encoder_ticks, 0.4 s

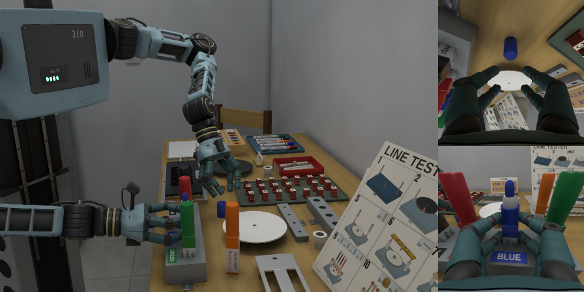R joints -1 32 -56 101 -101 -19 -149, 418 6 82, 77 62 -12, 63 -78 0, 19, tips 18 -18 131, 19 16 131, -19 16 130, -19 -18 130. L joints 71 71 -110 128 32 -45 -34, 413 206 85, 46 -21 -87, 42 91 0, 36, tips 18 26 132, 19 -26 131, -19 -26 131, -19 26 131. Torso joints 776. Base. Camera 865 -627 487, -47 84 -29, 88 48 -2
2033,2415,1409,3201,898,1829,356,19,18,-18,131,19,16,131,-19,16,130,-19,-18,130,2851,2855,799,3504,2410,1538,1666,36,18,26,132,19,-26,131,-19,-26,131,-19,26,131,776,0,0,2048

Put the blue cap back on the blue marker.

2033,2415,1408,3201,897,1829,356,4,18,20,107,19,-34,85,-18,-33,75,-18,33,74,2812,2824,794,3461,2360,1562,1700,35,18,26,132,19,-26,131,-19,-26,131,-19,26,131,776,0,0,2048
